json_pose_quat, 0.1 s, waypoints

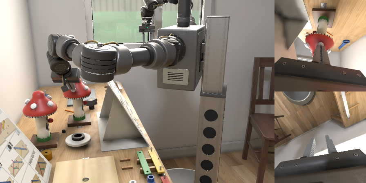R 379 -456 314, 0 0 -100, 96 29 0, 33. L 478 344 204, 22 -67 -71, 95 30 0, 3. Camera -170 1272 518, 33 -90 -30, -94 -34 -1
{"right": {"position": [0.379, -0.456, 0.314], "rotation": [0.002, -0.598, -0.802, 0.001], "gripper": 0.033}, "left": {"position": [0.478, 0.344, 0.204], "rotation": [0.309, 0.547, 0.745, -0.224], "gripper": 0.003}}

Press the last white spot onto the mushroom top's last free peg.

{"right": {"rotation": [0.002, -0.600, -0.800, 0.001]}, "left": {"position": [0.477, 0.344, 0.203], "rotation": [0.308, 0.552, 0.742, -0.224], "gripper": 0.000}}
